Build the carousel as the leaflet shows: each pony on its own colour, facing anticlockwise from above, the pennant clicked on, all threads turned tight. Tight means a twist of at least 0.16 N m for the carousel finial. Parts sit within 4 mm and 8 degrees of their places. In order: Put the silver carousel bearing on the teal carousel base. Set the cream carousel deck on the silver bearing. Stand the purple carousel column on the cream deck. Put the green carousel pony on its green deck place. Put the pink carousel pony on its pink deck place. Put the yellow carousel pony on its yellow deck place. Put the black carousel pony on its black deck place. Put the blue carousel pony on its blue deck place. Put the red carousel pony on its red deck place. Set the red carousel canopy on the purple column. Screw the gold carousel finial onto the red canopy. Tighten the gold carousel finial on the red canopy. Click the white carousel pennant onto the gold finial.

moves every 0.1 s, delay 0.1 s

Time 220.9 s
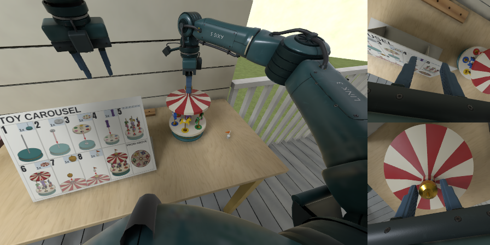C542 R502563371500600500484500599041e556520320 L435535341489597523590500544044e396502272 E486542

R500500500500446500500e500499500
R500500500500446500500
R500500500500445500500
R500501500499446500500
R500500500499446500500
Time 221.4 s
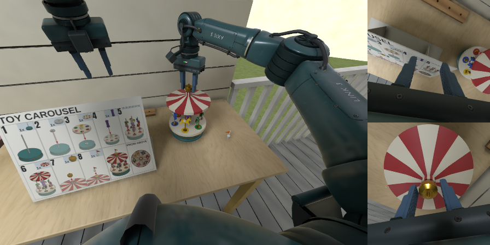C542 R502563371500600501411500546041e557520321 L435535341489597523590500544044e396502272 E486542

R500500500500446500500
R500500500500450500500
R500500500500457500500
R500500500500475500500
hold
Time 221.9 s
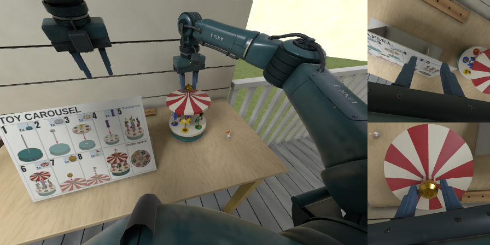C542 R502563371500600500411500455041e556521321 L435535341489597523590500544044e396502272 E486542

R500500500500499500500
hold
R500500500500500500460
hold
hold
hold
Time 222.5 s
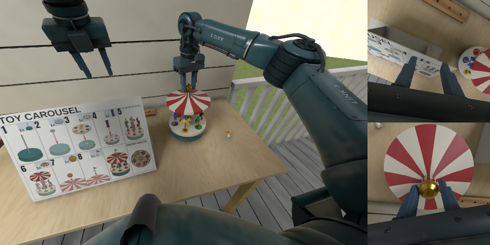C542 R502563371500600500414500448033e556522321 L435535341489597523590500544044e396502272 E486542

R500500500
hold
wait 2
R500500500500519500500
R500500500500538500500
R500500500500547500500
